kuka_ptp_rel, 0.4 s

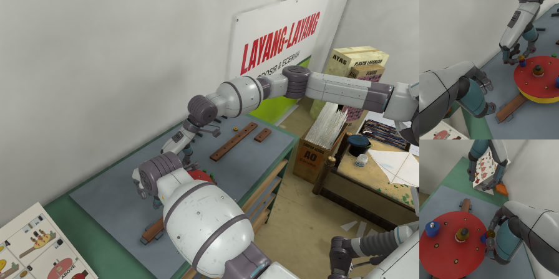R joints 111 13 -89 71 83 -51 4, 849 186 952, -1 1 -100, 57 82 0, 8, tips 21 38 133, 28 75 134, 8 56 87. L joints 107 61 -78 88 85 -57 0, 833 373 1002, -1 0 -100, -89 45 1, 34, tips 21 -31 153, 34 -85 154, 9 -86 154. Torso joints 442. Base. Camera 499 808 1677, 27 -73 -63, -92 -39 7

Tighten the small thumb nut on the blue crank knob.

R: GRIP(14.0)
R: SET_thumb({thumb_x -2.2, thumb_y -10.0, thumb_z 2.1})
R: SET_index({index_x -0.6, index_y 10.8, index_z 2.5})
L: GRIP(33.8)
